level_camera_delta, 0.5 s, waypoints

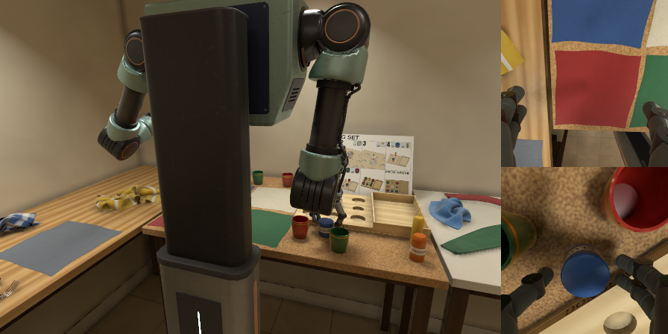R 248 461 902, -4 100 1, -60 -3 80, 69, tips 0 -44 146, 12 42 147, -12 42 147. L -252 287 1158, 1 100 0, 94 -1 -35, 126, tips 0 75 145, 12 -74 147, -12 -74 147. Base. Camera 510, -1 28 96, 100 2 0

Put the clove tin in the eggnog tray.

R500504500500500500490t500505500i500495500m500495500 L500500500500500500500 B500500500
